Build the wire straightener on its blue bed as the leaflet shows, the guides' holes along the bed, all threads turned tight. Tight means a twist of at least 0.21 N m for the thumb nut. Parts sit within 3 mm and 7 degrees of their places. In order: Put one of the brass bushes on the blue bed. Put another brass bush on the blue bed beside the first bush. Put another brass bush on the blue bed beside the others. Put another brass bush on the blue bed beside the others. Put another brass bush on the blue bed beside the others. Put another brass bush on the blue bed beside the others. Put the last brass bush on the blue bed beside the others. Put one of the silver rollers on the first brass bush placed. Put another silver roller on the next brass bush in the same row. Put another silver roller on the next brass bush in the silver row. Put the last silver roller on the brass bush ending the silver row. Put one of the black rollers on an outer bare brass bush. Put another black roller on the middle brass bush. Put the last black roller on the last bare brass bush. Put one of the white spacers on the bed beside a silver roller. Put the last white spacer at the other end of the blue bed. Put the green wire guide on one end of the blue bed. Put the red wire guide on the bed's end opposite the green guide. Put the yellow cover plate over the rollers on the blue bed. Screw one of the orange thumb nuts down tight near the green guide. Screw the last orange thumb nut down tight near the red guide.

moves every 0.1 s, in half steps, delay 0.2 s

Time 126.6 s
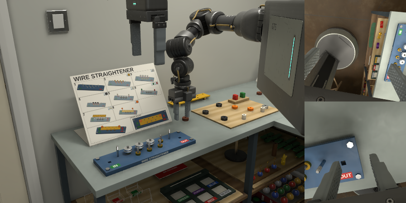C520 R533623530500600500582500557046e564529579 L498536406500600501456500590110e539449354

R594500572
R594500572
R595500570
R597500568
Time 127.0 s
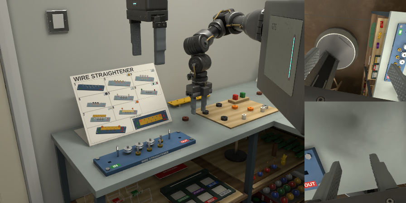C520 R552623545500600500582500557046e594531586 L498536406500600501456500590110e539449354

R598500567e650492483
R598500567e641482472
R598500567
R599500565
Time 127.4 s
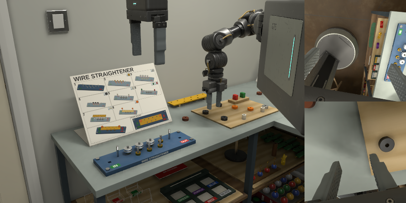C520 R572623559500600500582500557046e625530583 L498536406500600500456500590110e539449354

R602500562
R603498561e609488443
R604498559e597490441
R604500556e579490444
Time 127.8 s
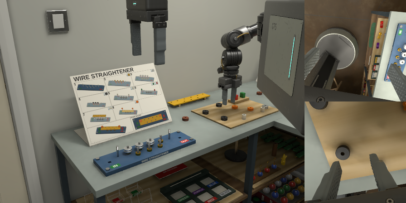C520 R593623572500600500582500557046e650526572 L498536406500600501456500590110e539449354

R604500556e569488446
R605500555
R603500555
R605500555
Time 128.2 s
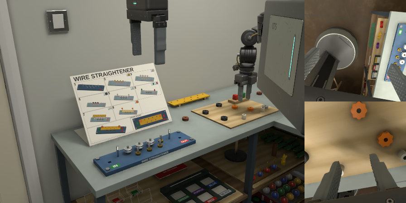C520 R614623583500600500582500557046e664524561 L498536406500600501456500590110e539450354

R598508551
R586518544e517508483
R564524536e509518492
R545526525
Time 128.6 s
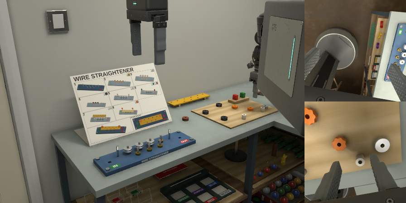C520 R635624594500600500582500557046e670522555 L498536406500600501456500590110e539450354

R527522515
R510510506
hold
hold
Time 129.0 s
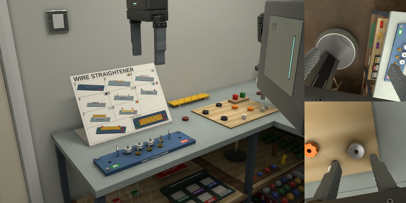C520 R643628599500600500582500557046e670525555 L498536406500600500456500590110e539449354

hold
R500510500
R499524502
R497540500
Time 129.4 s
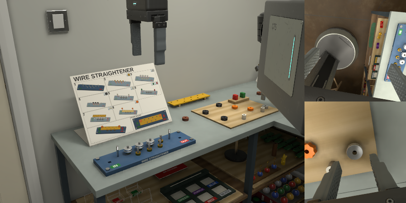C520 R643628599500600500582500557046e670525555 L498536406500600500456500590110e539449355

R498548499
R498542499
R498532499
R500520500
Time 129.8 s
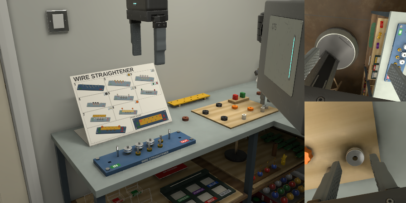C520 R643637599500600500582500557046e669531557 L498536406500600500456500590110e539449354

R500512500
R500506500
hold
hold
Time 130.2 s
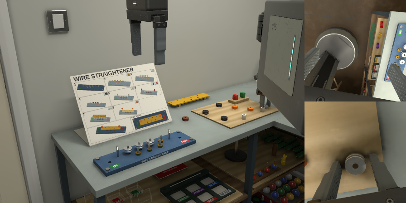C520 R643641599500600500582500557046e668533557 L498536406500600500456500590110e539449354

R501498498500500500475
hold
hold
hold
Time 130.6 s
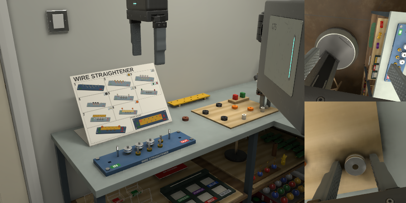C520 R643641599500600500582500557034e668533557 L498536406500600500456500590110e539449355

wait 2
R500482500
R500462500e508480494
R498436499
R491422495
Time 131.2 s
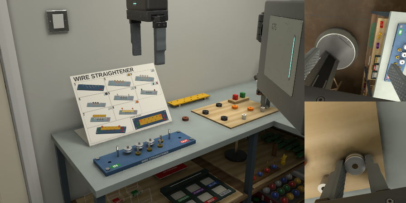C520 R643639599500600500582500557031e669531557 L498536406500600500456500590110e539449355

R470428483
R442450469
R417472456e488492511
R401490450e479508522
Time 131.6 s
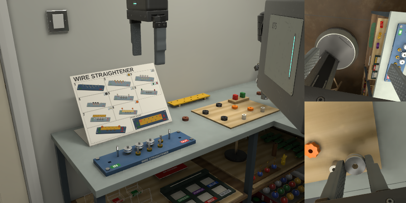C520 R639625596500600500582500557031e670522555 L498536406500600500456500590110e539449355

R396498446e473516529
R396500444
R397500442
R397500442
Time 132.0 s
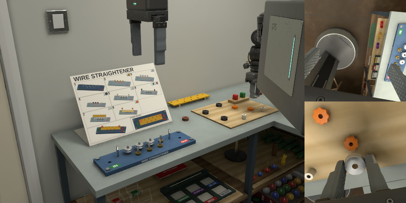C520 R619622586500600500582500557031e664524561 L498536406500600500456500590110e539449355

R394500442e428516554
R396500441e417518555
R397498442
R398498440e383494555
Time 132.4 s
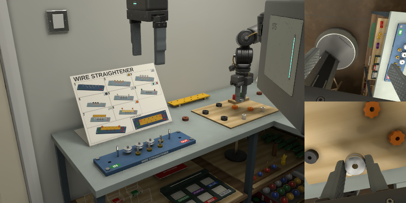C520 R598623575500600500582500557031e650527572 L498536406500600500456500590110e539449355

R399500436
R399500433
R399498433
R401498435
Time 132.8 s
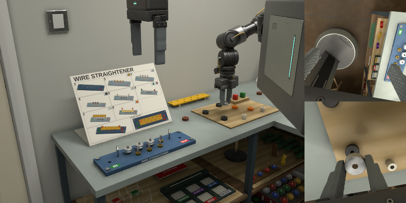C520 R577623562500600500582500557031e624527583 L498536406500600500456500590110e539449355

R404500434
R403500432
R406500428
R406498426e352506477
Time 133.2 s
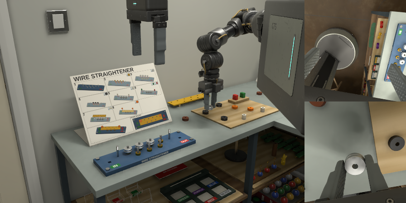C520 R557623549500600500582500557031e595531586 L498536406500600500456500590110e539449354

R409498425
R408498423
R412500421e368488446
R411498422e375484437
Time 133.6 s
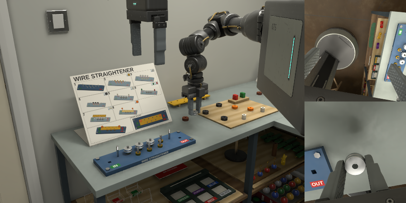C520 R538623534500600500582500557031e566533580 L498536406500600500456500590110e539450355

R411498422e386482433
R414500422e394482427
R420502430e410484430
R431506439e428494437
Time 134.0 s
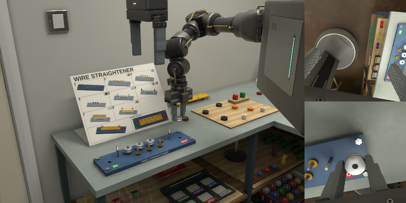C520 R520623518500600500582500557031e541529566 L498536406500600500456500590110e539449355

R448510453
R463510466
R482506485
R494500495
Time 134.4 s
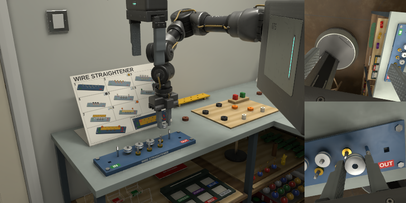C520 R507624507500600500582500557031e530529555 L498536405500600500456500590110e539449355

hold
hold
hold
R501512498
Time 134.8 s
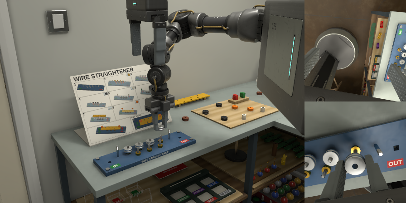C520 R505625506500600500582500557031e529529554 L498536406500600500456500590110e539449355

R501526498
R503532500
R503530500
R500530500
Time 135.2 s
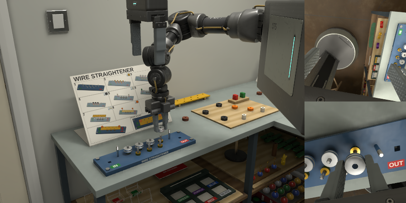C520 R505628505500600500582500557031e529532554 L498536406500600500456500590110e539449354

R500532500
R500526500
R501520498
hold
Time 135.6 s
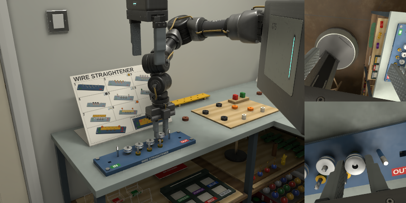C520 R505634506500600500582500557031e529536553 L498536406500600500456500590110e539449354

R500504500
hold
hold
R500498500
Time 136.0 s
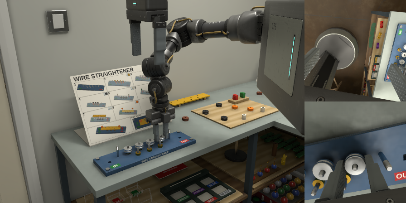C520 R505636505500600500582500557031e529537553 L498536406500600500456500590110e539449354

hold
hold
hold
R500498500
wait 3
R501498498500500500510
R501498498500500500507
R500500500
hold
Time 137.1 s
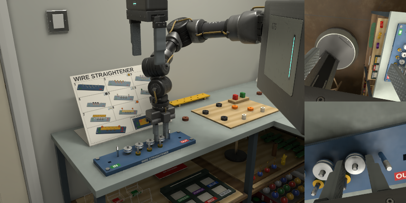C520 R505636505500600500582500557041e529537553 L498536406500600500456500590110e539449354

R500492500
R500478500
R500458500
R503440500
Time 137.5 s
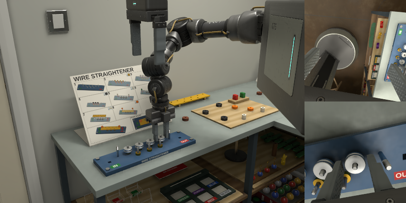C520 R505634505500600500582500557038e529536553 L498536406500600500456500590110e539449354

R514440509e510456516
R532454524
R556474542501500498508
R574488558
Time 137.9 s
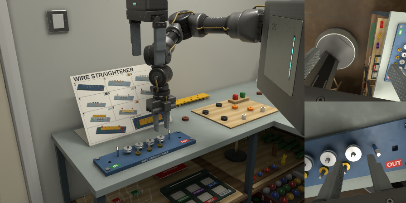C520 R508624507500600500582500557038e532528557 L498536405500600501456500590110e539450355

R585498567500500500500
R589502568
R589500568
R589500568
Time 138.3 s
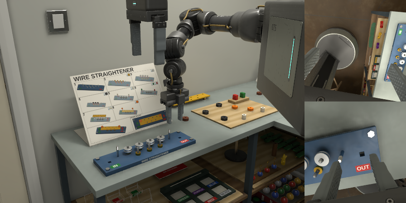C520 R524622520500600500582500557046e547528570 L498536406500600500456500590110e539450355

R588500566e612502553
R589500568e622500548
R589500568
R589502568
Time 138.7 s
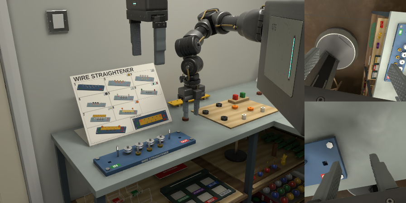C520 R542622534500600500582500557046e571529581 L498536406500600501456500590110e539449354

R588500566
R588498566
R588500566
R588504566e648498486
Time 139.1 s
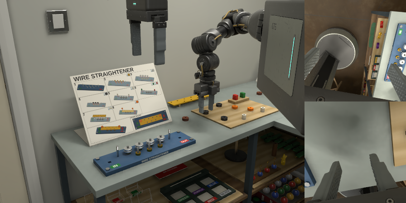C520 R561622547500600500582500557046e601531586 L498536406500600500456500590110e539449354

R582510561e622482480
R568518552e592480478
R550524540e565492482
R534524528e541500485
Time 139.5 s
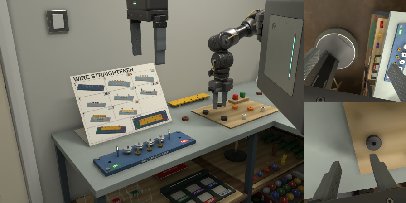C520 R577624559500600500582500557046e627529582 L498536406500600501456500590110e539449354

R520518517e526502494
R509510508
hold
hold
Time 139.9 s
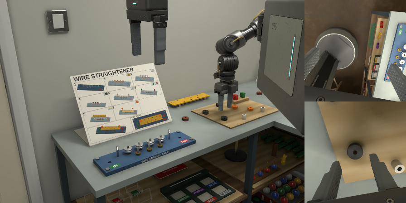C520 R582628564500600500582500557046e633529580 L498536406500600500456500590110e539449354

hold
R498510499
R498522499
R498538499
R497546500
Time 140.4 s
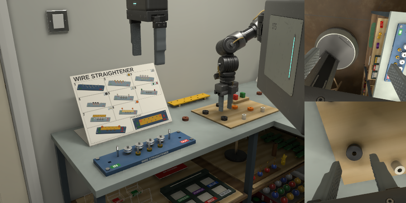C520 R582630564500600500582500557046e632530581 L498536406500600500456500590110e539449354

R499544502
R500532500
R501520498
R501512498e488494505
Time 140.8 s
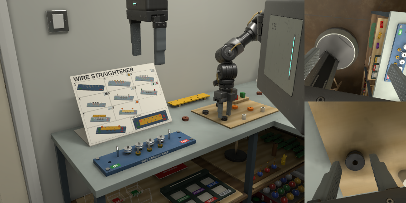C520 R582639564500600500582500557046e627531582 L498536406500600500456500590110e539449354

Re487492502
R500502500
hold
hold
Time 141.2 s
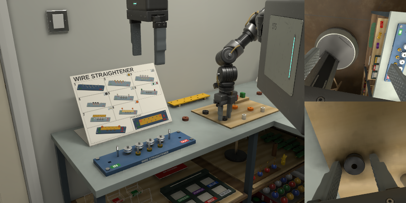C520 R582640564500600500582500557046e624530583 L498536406500600500456500590110e539449354

R500498500500500500475
hold
hold
R501500498
hold
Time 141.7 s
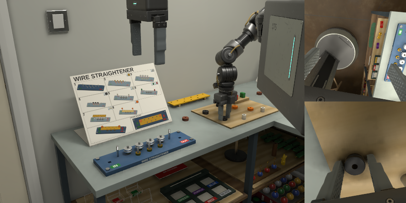C520 R582640564500600500582500557031e624530583 L498536406500600500456500590110e539449354

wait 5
R500502500
hold
hold
R501486498
R501466498
R500438500
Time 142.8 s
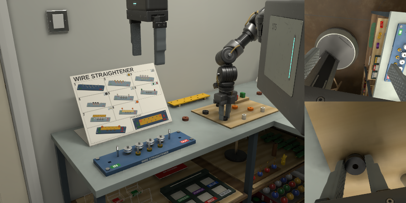C520 R582640564500600500582500557031e625530583 L498536406500600501456500590110e539449354

R494420495
R473428482
R446448468
R419472453
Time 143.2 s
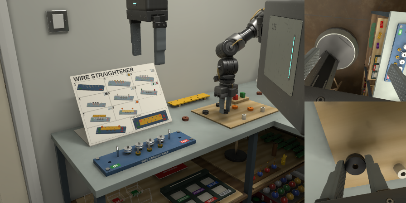C520 R581627563500600500582500557031e630527581 L498536406500600500456500590110e539449355

R404490443
R398498438
R401500435
R402500433
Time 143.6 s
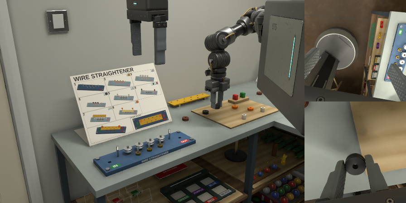C520 R565622553500600500582500557031e606530586 L498536406500600500456500590110e539449355

R404500434e357508484
R405498433e363504473
R403498432e365498462
R407500427e368494452
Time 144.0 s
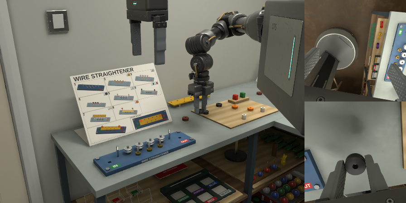C520 R545623540500600500582500557031e576533583 L498536406500600500456500590110e539449355

R407498427e373480443
R411498425e384478439
R415498423e393488431
R417500422e402494427
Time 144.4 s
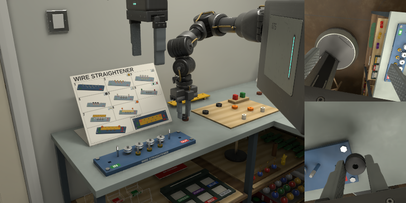C520 R526622526500600500582500557031e550530572 L498536406500600500456500590110e539449354

R418498418e408498423
R419498413
R423498411
R426500411e426482408
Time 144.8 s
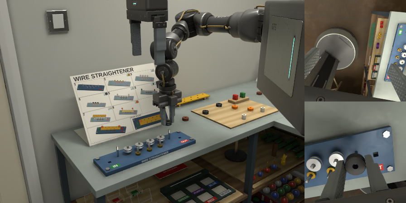C520 R508623509500600500582499557031e531529556 L498536406500600500456500590110e539450355

R427500412e432482406
R431502421e446494412
R442508433e458508425
R454508449e469504440
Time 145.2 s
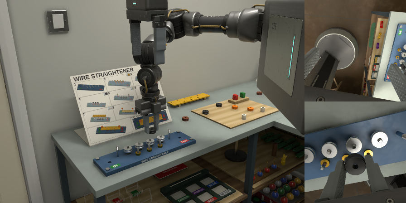C520 R493623491500600500582500557031e517528537 L498536406500600500456500590110e539449355

R470508464e478506458
R486504483
R495502493
hold
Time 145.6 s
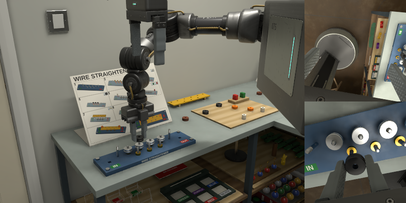C520 R484624482500600500582500557031e512529528 L498536406500600500456500590110e539449355

hold
hold
R500512500
R500526500
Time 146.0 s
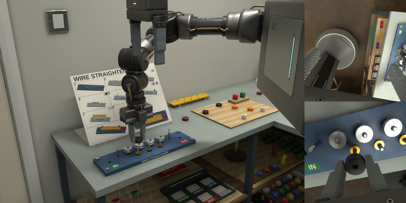C520 R484625481500600500582500557031e512529528 L498536406500600500456500590110e539449355

R500532500
R499530502
R499530502
R500532500
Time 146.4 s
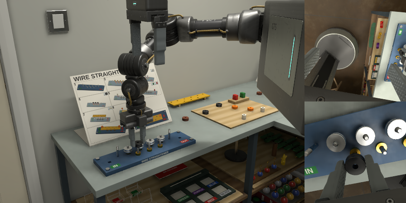C520 R484630481500600500582500557031e512533527 L498536406500600500456500590110e539449354

R501528498
R501520498
R501512498
hold
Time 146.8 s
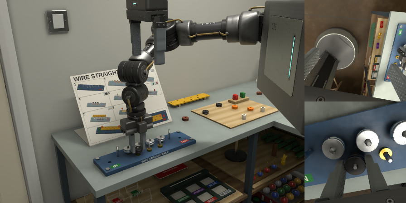C520 R484636481500600500582500557031e512537526 L498536406500600500456500590110e539449354

hold
R500502500500500500510
R500502500500500500507
hold
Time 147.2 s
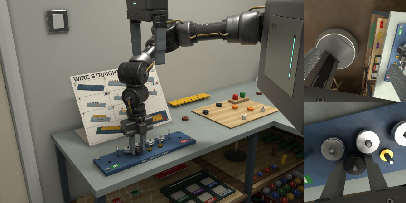C520 R484636481500600500582500557033e512537526 L498536406500600500456500590110e539449354

hold
R502490501
R502474501
R500454500
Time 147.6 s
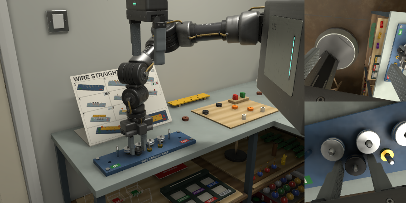C520 R484636481500600500582500557038e512537526 L498536406500600500456500590110e539449354

R502440501
R513440516500500500508
R535456542
R553476568e536476575
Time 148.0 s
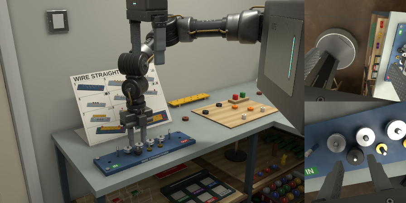C520 R485626482500600500582500557038e513530529 L498536405500600501456500590110e539449354

R564492585e549484588
R570498593498500499500
R575502594
R573500593
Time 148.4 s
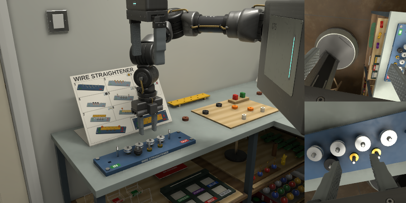C520 R497623498500600500582500557046e523527546 L498536406500600500456500590110e539450354

R573500593
R572500595
R573500593e595494577
R573500593
